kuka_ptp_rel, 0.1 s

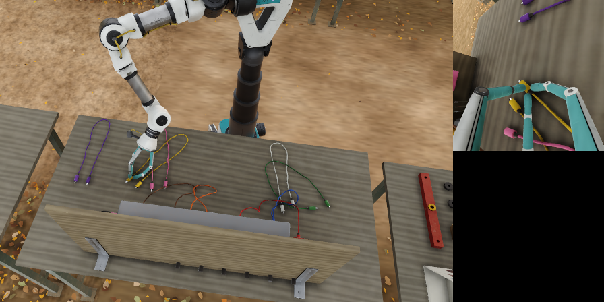R joints 56 82 -124 104 -9 -55 -36, 390 -630 14, 46 -54 -71, -46 53 -71, 11, tips 0 -13 199, 11 5 199, -11 5 199. Torso joints 505. Base. Camera 1186 -473 1426, -50 16 -85, 23 97 5

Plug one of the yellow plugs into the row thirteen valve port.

PTP_REL {A1 -0.05, A2 -0.03, A3 0.02, A4 0.01, A5 -0.03, A6 -0.06, A7 0.04}
GRIP(19.7)
SET_thumb({thumb_x 0.0, thumb_y -3.2, thumb_z 0.0})
SET_index({index_x -4.5, index_y -2.5, index_z -2.5})
SET_middle({middle_x 4.5, middle_y -2.5, middle_z -2.5})
